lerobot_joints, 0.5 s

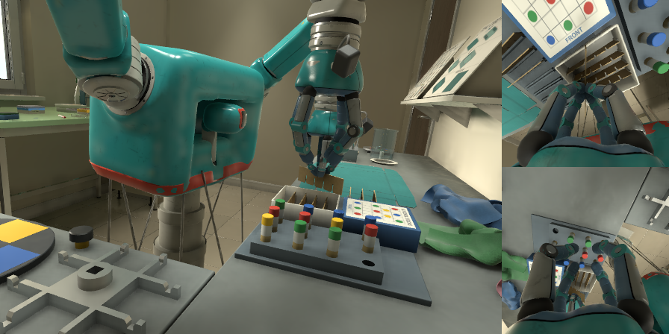R joints 115 74 -93 113 115 -84 -97, 415 -248 187, 0 0 -100, -92 39 0, 31, tips 0 -22 123, 22 0 123, 0 22 123, -22 0 123. L joints 135 24 -112 100 -47 55 7, 369 -13 112, 0 2 -100, 34 -94 -1, 1, tips 0 7 123, 7 0 123, 0 -7 123, -7 0 123. Torso joints 340. Base. Camera 508 -655 250, -42 88 -22, 89 44 8
{"right_j1.pos": 114.9, "right_j2.pos": 73.5, "right_j3.pos": -93.0, "right_j4.pos": 113.3, "right_j5.pos": 115.2, "right_j6.pos": -83.7, "right_j7.pos": -97.5, "right_grip.pos": 24, "right_thumb_x.pos": 0.0, "right_thumb_y.pos": -22.2, "right_thumb_z.pos": 123.0, "right_index_x.pos": 22.4, "right_index_y.pos": 0.0, "right_index_z.pos": 123.2, "right_middle_x.pos": 0.0, "right_middle_y.pos": 21.9, "right_middle_z.pos": 123.3, "right_ring_x.pos": -22.4, "right_ring_y.pos": 0.0, "right_ring_z.pos": 123.2, "left_j1.pos": 134.9, "left_j2.pos": 23.9, "left_j3.pos": -112.2, "left_j4.pos": 100.0, "left_j5.pos": -46.6, "left_j6.pos": 55.1, "left_j7.pos": 7.3, "left_grip.pos": 0, "left_thumb_x.pos": 0.0, "left_thumb_y.pos": 7.2, "left_thumb_z.pos": 122.6, "left_index_x.pos": 6.7, "left_index_y.pos": 0.0, "left_index_z.pos": 123.0, "left_middle_x.pos": 0.0, "left_middle_y.pos": -6.8, "left_middle_z.pos": 122.6, "left_ring_x.pos": -7.0, "left_ring_y.pos": 0.0, "left_ring_z.pos": 122.8, "t1.pos": 339.8, "forward.pos": 0.0, "left.pos": 0.0, "turn_left.pos": 0.0}

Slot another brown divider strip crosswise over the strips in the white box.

{"right_j1.pos": 114.9, "right_j2.pos": 73.6, "right_j3.pos": -93.0, "right_j4.pos": 113.4, "right_j5.pos": 115.2, "right_j6.pos": -83.7, "right_j7.pos": -97.5, "right_grip.pos": 25, "right_thumb_x.pos": 0.0, "right_thumb_y.pos": -22.5, "right_thumb_z.pos": 122.8, "right_index_x.pos": 21.8, "right_index_y.pos": 0.0, "right_index_z.pos": 122.6, "right_middle_x.pos": 0.0, "right_middle_y.pos": 21.7, "right_middle_z.pos": 122.6, "right_ring_x.pos": -21.7, "right_ring_y.pos": 0.0, "right_ring_z.pos": 122.6, "left_j1.pos": 137.2, "left_j2.pos": 12.8, "left_j3.pos": -112.7, "left_j4.pos": 90.8, "left_j5.pos": -40.1, "left_j6.pos": 54.1, "left_j7.pos": 27.4, "left_grip.pos": 0, "left_thumb_x.pos": 0.0, "left_thumb_y.pos": -5.0, "left_thumb_z.pos": 115.4, "left_index_x.pos": -13.4, "left_index_y.pos": 0.0, "left_index_z.pos": 109.1, "left_middle_x.pos": 0.0, "left_middle_y.pos": 11.6, "left_middle_z.pos": 109.9, "left_ring_x.pos": 12.1, "left_ring_y.pos": 0.0, "left_ring_z.pos": 109.8, "t1.pos": 339.7, "forward.pos": 0.2, "left.pos": 0.0, "turn_left.pos": 0.0}
